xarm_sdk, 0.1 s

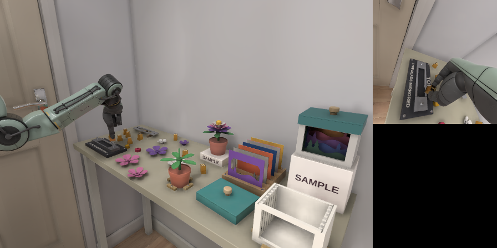R 542 -144 78, 1 -1 -100, 79 61 0, 4, tips 19 39 148, 21 71 150, 8 54 76, -13 52 68. Base. Camera -236 -774 419, 90 32 -30, 33 -94 -1
arm.set_servo_cartesian([542.0, -143.9, 78.4, -179.8, 0.9, 127.7])
arm.set_gripper_position(30)
arm.move_thumb(19.3, 39.2, 148.2)
arm.move_index(21.4, 70.6, 149.7)
arm.move_middle(8.4, 54.1, 76.2)
arm.move_ring(-13.5, 51.7, 67.6)
base.move(0.0, 0.0, 0.0)

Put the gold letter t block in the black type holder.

arm.set_servo_cartesian([530.8, -133.5, 75.3, -179.8, -0.1, 145.7])
arm.set_gripper_position(0)
arm.move_thumb(20.5, 53.2, 144.3)
arm.move_index(23.2, 57.4, 145.2)
arm.move_middle(8.4, 53.3, 76.7)
arm.move_ring(-13.4, 50.8, 68.1)
